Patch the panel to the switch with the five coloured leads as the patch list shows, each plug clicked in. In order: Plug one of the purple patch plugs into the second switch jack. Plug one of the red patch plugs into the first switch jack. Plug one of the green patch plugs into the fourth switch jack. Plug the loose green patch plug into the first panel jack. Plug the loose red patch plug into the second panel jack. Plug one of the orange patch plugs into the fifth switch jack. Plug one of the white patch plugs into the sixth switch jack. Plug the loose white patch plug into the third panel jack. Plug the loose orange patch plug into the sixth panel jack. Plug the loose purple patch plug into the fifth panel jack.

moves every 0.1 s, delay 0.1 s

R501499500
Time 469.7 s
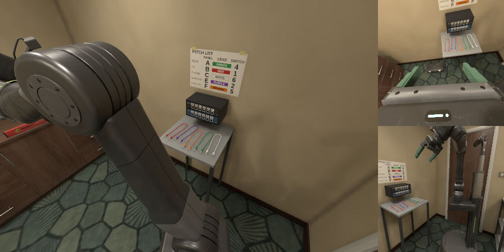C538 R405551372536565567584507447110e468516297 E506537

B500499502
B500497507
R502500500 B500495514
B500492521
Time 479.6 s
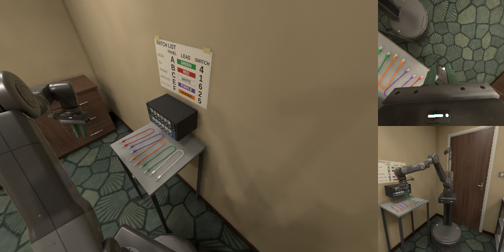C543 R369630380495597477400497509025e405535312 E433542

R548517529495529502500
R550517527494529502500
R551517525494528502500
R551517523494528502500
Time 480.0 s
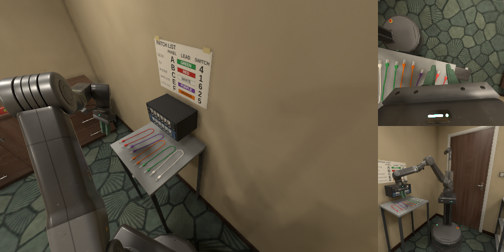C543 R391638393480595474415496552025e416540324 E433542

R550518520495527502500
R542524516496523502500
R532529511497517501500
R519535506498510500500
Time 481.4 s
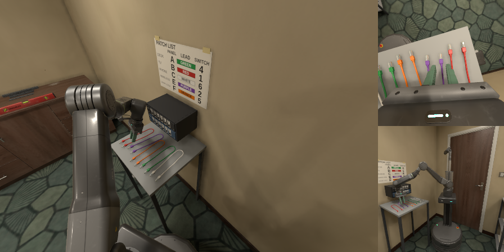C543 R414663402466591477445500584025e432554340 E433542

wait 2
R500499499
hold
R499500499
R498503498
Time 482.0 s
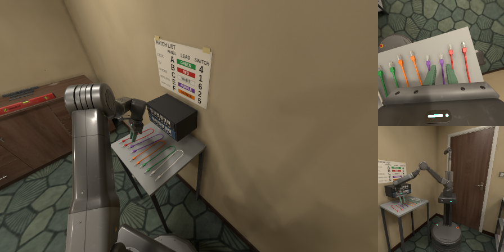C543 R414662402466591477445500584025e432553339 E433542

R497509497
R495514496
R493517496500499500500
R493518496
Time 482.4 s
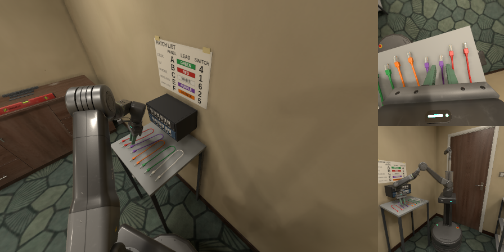C543 R412667401466591477445500583025e431555341 E433542

R494516496
R496511497
R497508497
R498506497
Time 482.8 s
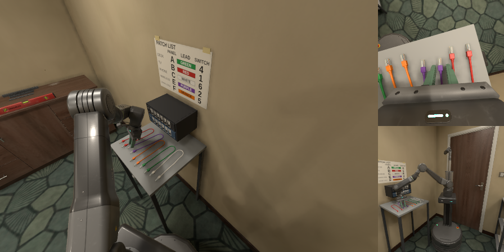C543 R410674400466591477444500583025e428559343 E433542

R499504498
R500502499
R500502499
hold
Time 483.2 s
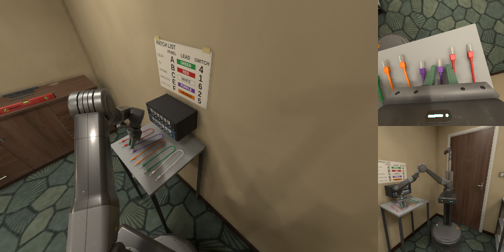C543 R409676400466591477444500583024e428560343 E433542

hold
R500500499
R500498499500500500476
hold
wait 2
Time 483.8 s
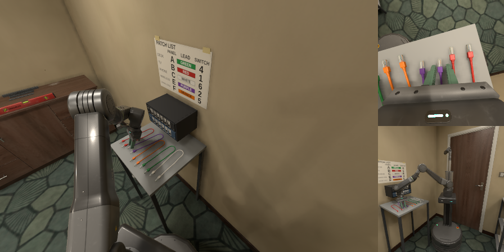C543 R409675400466591477444500583025e428559343 E433542

hold
hold
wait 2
R500491498
R500481498
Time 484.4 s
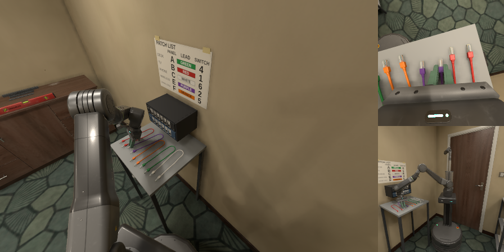C543 R409675400466591477444500583012e428559343 E433542

R499467498
R499456498500499500500
R499450497501497500500
R500451497503493500500
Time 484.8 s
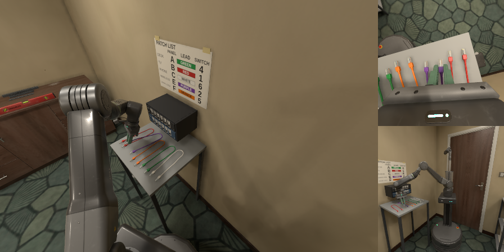C543 R409662399466591477444500583012e429552338 E433542

R503457498505487500500
R505464498507483500500
R505468499509480500500
R506469499510478500500
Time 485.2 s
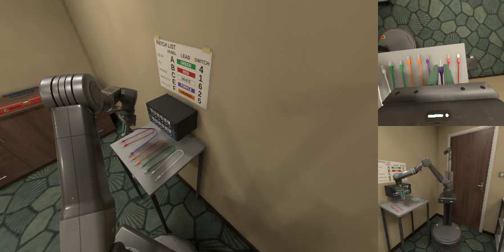C543 R410643399470593479430494571012e429542330 E433542

R507472499510476500500
R508474500510474500500
R508475501510473499500
R508475500510472498500
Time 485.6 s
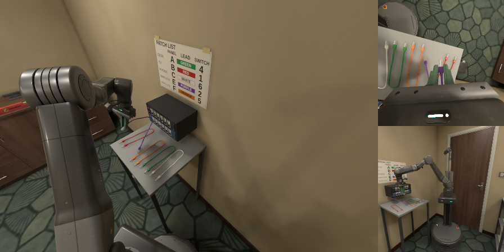C543 R412631399477596483409485540012e430536324 E433542

R508475500509472498500
R508475500509472498500
R508476500509472497500
R508475500508472497500
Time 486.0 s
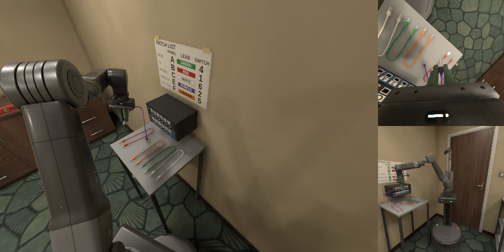C543 R416620400486598490401486496012e430531318 E433542

R508475500507472496500
R508475501507472496500
R508475500506471496500
R508474500506471495500
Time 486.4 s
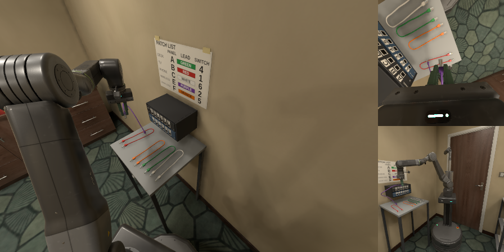C543 R419610401495600497412494454012e430526313 E433542

R508475500505472494500
R508474500505472494500
R509475501504471493500
R509475501504471493500
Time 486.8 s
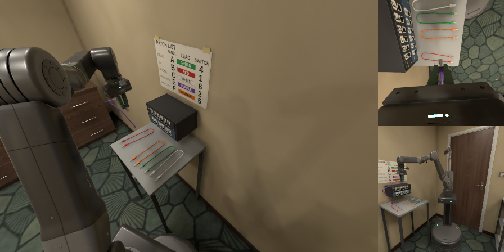C543 R423599401503600504440505420012e431523308 E433542

R510477501503472492500
R513478500502472491500
R515480500502472491500
R517482501501472491500
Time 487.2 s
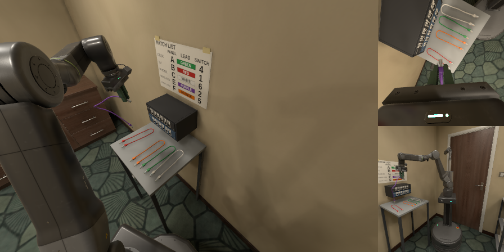C543 R427588402512599511481513403012e431521304 E433542

R519484501500472490500
R521486501500472489500
R523491503500473490500
R525496505500475490500
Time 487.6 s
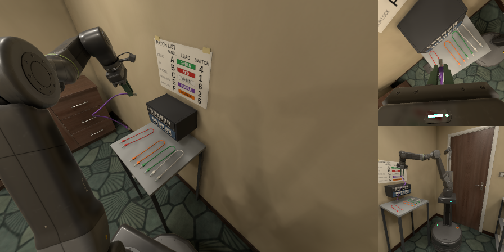C543 R436582403520596518525513404012e433518300 E433542

R527502508500478491500
R528508510499481492500
R528514512499484492500
R527518514500487493500
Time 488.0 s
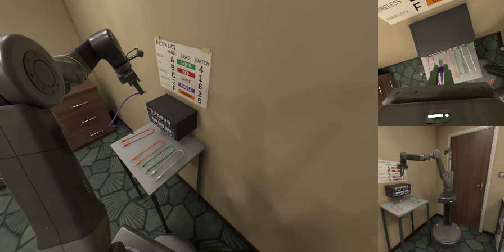C543 R447582407526593525557506418012e436518300 E433542

R526524517500490495500
R525531519500494497500
R519535515500497499500
R509536507
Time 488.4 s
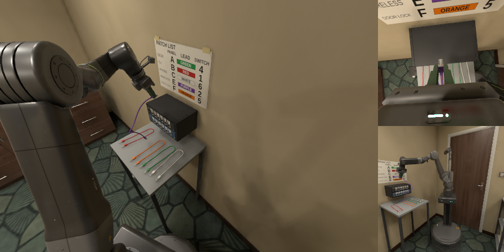C543 R459593414529591528570500428012e439521307 E433542

R492531490
R477527476
R471528471
R473535476
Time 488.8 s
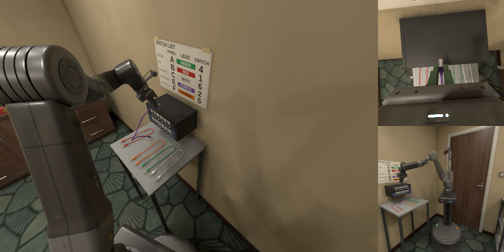C543 R455610410529591529570501429012e437522307 E433542

R478543490
R482548502
R485548508
R488541510
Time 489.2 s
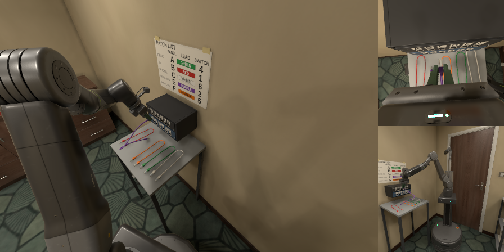C543 R446627407529591529570500429012e433525312 E433542

R493530507
R497519503
R500508500
hold
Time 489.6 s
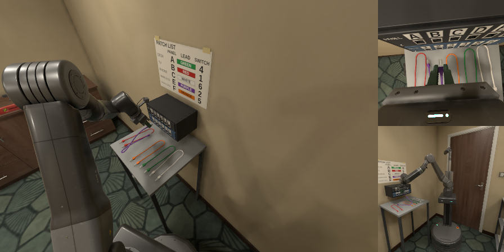C543 R443641410529591529570500429012e430532320 E433542

R500499499
hold
hold
hold
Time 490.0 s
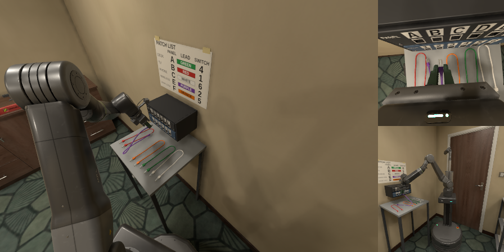C543 R443642411528591529570500429012e430532320 E433542

hold
hold
R503502501502498498500
R506504503504495497500
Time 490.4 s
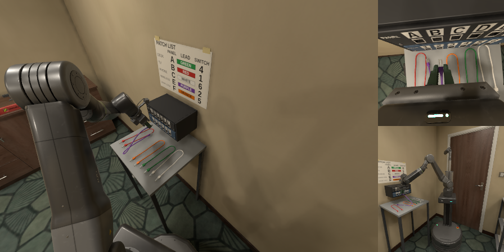C543 R443642411528591529570500429012e430532320 E433542

R509506506505494496500
R510506508505493495500
R507505506504495497500
R505501503502498499500
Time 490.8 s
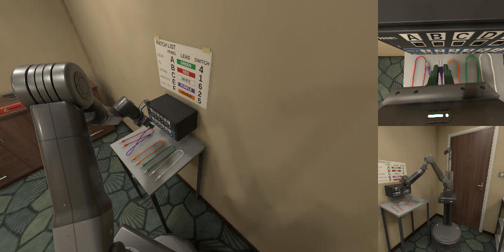C543 R446644414531588537576500435012e431534322 E433542

R504499501
R504499502
R503499502
R503499502
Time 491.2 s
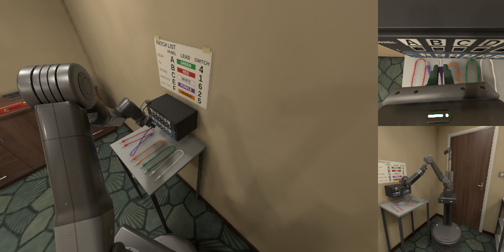C543 R448645415531587539577500437012e432534323 E433542

R503500500
R503502498
R503503498
R503503497
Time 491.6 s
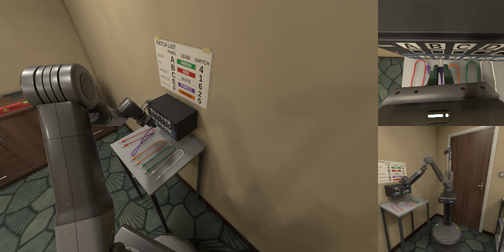C543 R449645416531587539578501437012e432535324 E433542

R503502498497503502500
R503501498495507504500
R502500499494508504500
R502500499494507504500
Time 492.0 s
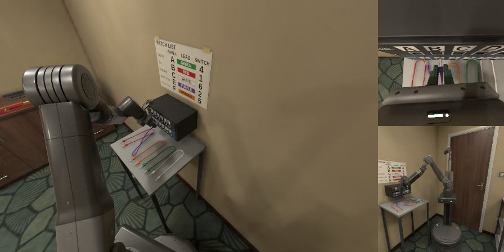C543 R449645416530588536575501434012e433535324 E433542

R502499500497505503500
R502499500
R502499500
hold
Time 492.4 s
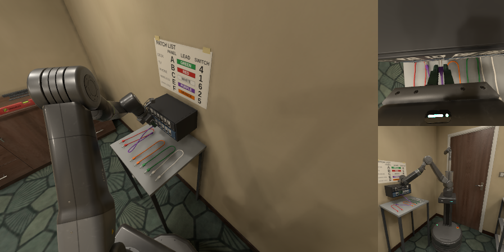C543 R449645417529591529570501429012e432537326 E433542

hold
hold
R503499501
R505499503
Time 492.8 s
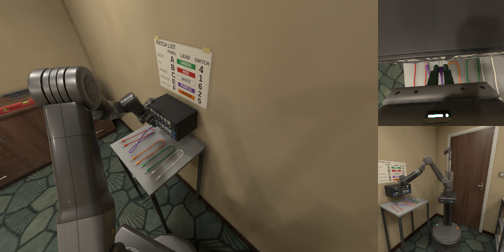C543 R450645417529591529570501429012e433537326 E433542

R505499504
R505499504
R505499504
R505500504
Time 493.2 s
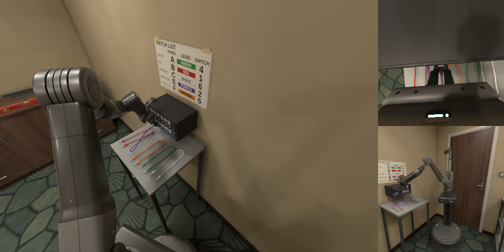C543 R451645419529591529570500429012e433538327 E433542

R505500504
R504500503
R503500502
R501500500
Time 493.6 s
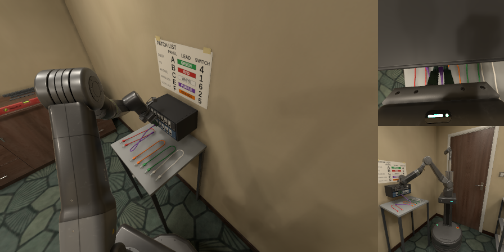C543 R452645419528592528570500429012e434538328 E433542

R499500498
R498500496
hold
hold
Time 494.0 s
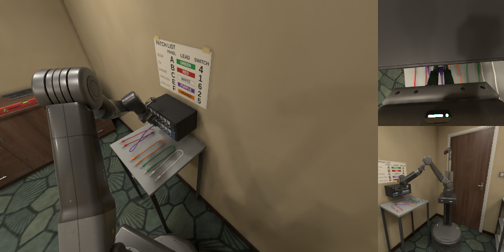C543 R450645418529591529570501429012e433537326 E433542

hold
R500499498 B500500500
hold
hold
hold
R500499499
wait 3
R500499499500500500510
R500499499500500500509
hold
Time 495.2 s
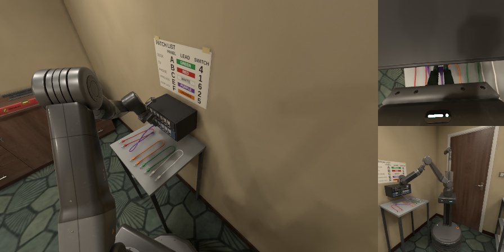C543 R451645418529591529570501429012e433537327 E433542

hold
R500498498
R498496496
R496492494500500500503
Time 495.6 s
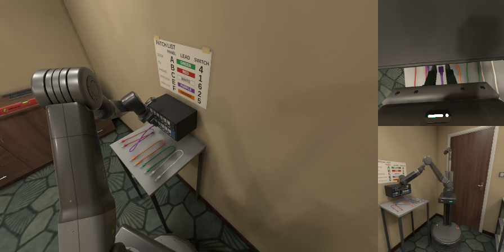C543 R450644418529591529570500429021e433537326 E433542

R494485493
R492481491499501501500
R486482487497503503500
R478487484495504505500
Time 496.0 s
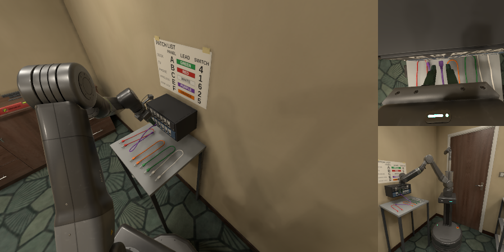C543 R447638415528592527569500428024e432534323 E433542

R470495483492506508500
R466503485490507510500
R463510493489507512500
R462515500489507513500
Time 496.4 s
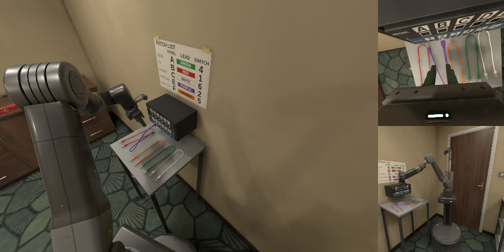C543 R433637409518597514563500422024e429533321 E433542

R460518504488505514500
R457519504488504515500
R454519504488503516500
R454519503488502517500
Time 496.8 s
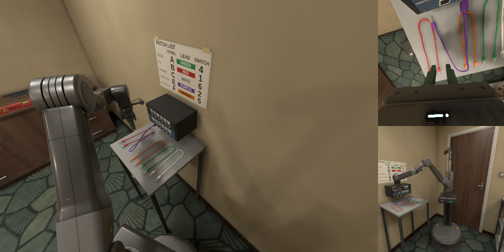C543 R415646411497600496556498417024e425543330 E433542

R459521503488500517500
R467522504489499517500
R479524504490499516500
R491523503492499515500
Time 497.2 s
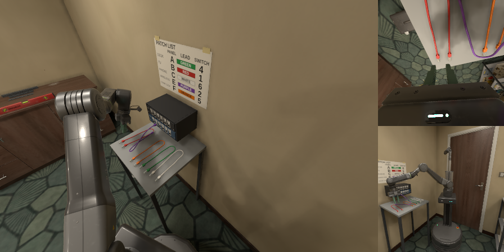C543 R398655413472594478557498418024e422558340 E433542

R499518503494499511500
R503512501496499507500
R502506499
hold
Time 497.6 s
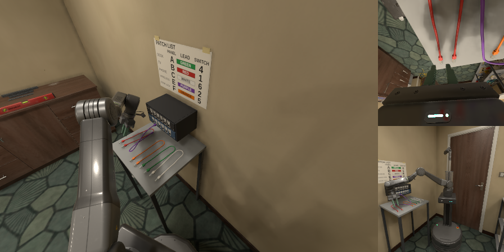C543 R397663415460586470559499419024e425570348 E433542

hold
hold
hold
hold
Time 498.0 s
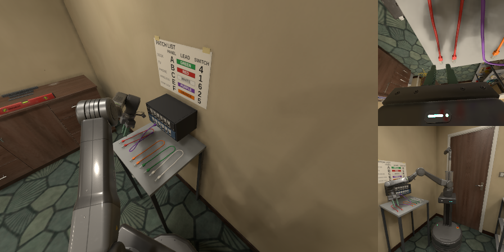C543 R397663415460587470559500419024e425570348 E433542

hold
hold
hold
hold
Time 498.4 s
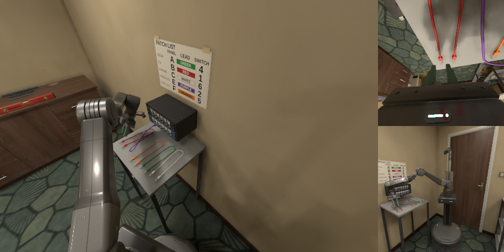C543 R397663415460587470559500419024e425570348 E433542

hold
hold
hold
hold
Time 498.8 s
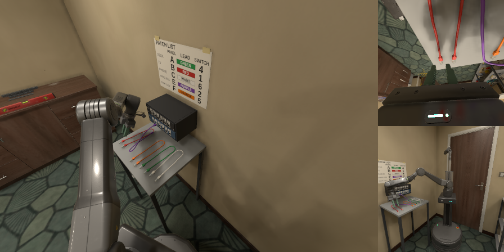C543 R397663415460587470559500419024e425570348 E433542

hold
R499502498
R497506497500499500500
R495512495500498500500
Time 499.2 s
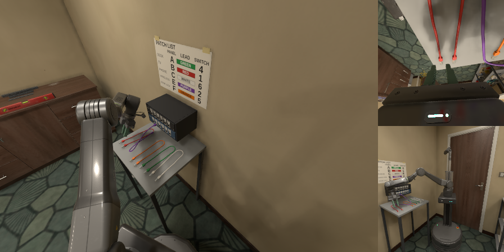C543 R397664415460587470559500419024e425570348 E433542

R494515494
R493516493500499500500
R493515493
R494513494
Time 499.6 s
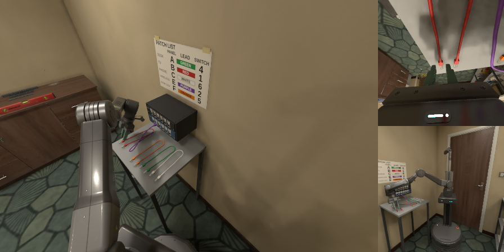C543 R394671412460587469560499420024e423573349 E433542

R496508495
R498504497
R499502498
hold
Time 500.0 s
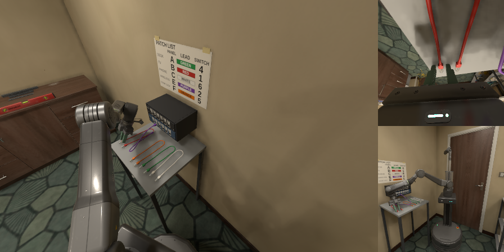C543 R392675411460587469560499420024e422575349 E433542

hold
R501499499501499500476
hold
hold
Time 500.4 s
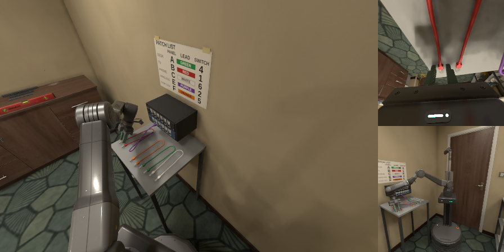C543 R392675411461587470561500421024e421575349 E433542

hold
hold
hold
hold
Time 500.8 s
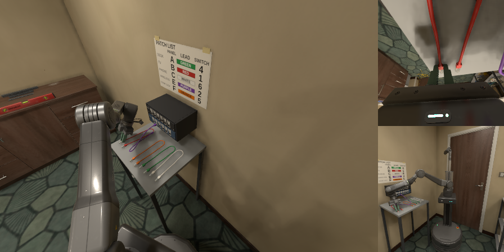C543 R392675411461587470561500421012e421575349 E433542

hold
R498491498500498500500
R496481497500497500500
R494467497500496500500
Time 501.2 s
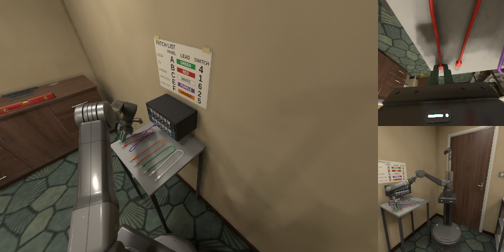C543 R391673411461587469563500422012e421575348 E433542

R494456497500496500500
R497449498500500498500
R500450499499505496500
R503456500498511493500
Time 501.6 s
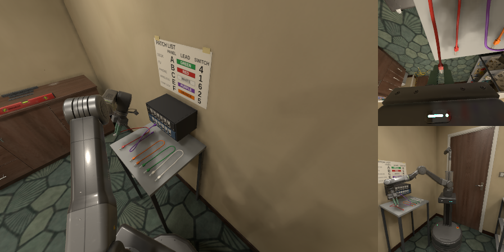C543 R389654411464588468564498423012e420566344 E433542

R506463500498516491500
R507466500498520489500
R508467500498522488500
R509470500499523488500
